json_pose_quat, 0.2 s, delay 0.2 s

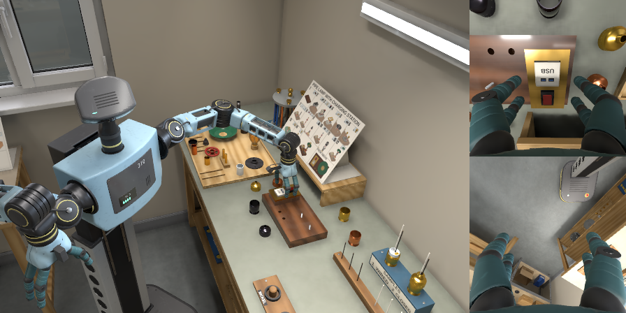R 271 -389 425, 0 0 -100, 0 100 0, 112, tips 19 -66 131, 19 66 131, -19 66 131, -19 -66 131. L 430 515 98, 2 1 -100, -77 64 -1, 77, tips 19 46 131, 19 -47 131, -19 -47 131, -19 47 131. Base. Camera 895 -659 1175, -42 69 -59, 85 52 0
{"right": {"position": [0.271, -0.389, 0.425], "rotation": [0.001, 0.000, -1.000, 0.000], "gripper": 0.112, "thumb": [0.019, -0.066, 0.131], "index": [0.019, 0.066, 0.131], "middle": [-0.019, 0.066, 0.131], "ring": [-0.019, -0.066, 0.131]}, "left": {"position": [0.430, 0.515, 0.098], "rotation": [0.008, -0.424, 0.906, -0.001], "gripper": 0.077, "thumb": [0.019, 0.046, 0.131], "index": [0.019, -0.047, 0.131], "middle": [-0.019, -0.047, 0.131], "ring": [-0.019, 0.047, 0.131]}, "base": [0.000, 0.000, 0.000]}

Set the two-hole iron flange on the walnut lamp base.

{"left": {"position": [0.430, 0.515, 0.113], "rotation": [0.004, -0.424, 0.906, -0.001], "middle": [-0.019, -0.046, 0.131]}}
